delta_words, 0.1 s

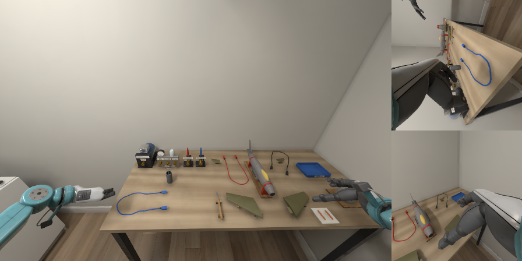R 439 395 284, -31 74 60, 86 -5 51, 96, tips 15 -12 123, 21 106 124, 4 106 125. L -407 549 381, 0 74 67, -100 6 -6, 9, tips 17 -30 107, 18 -64 108, 6 -43 74. Base. Head 5 30. Camera 662, 0 50 87, 100 0 0

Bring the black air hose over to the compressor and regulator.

R right 0t500500500i500500500 L right 0 close 2t500499499i500502499m500500500 B500500500
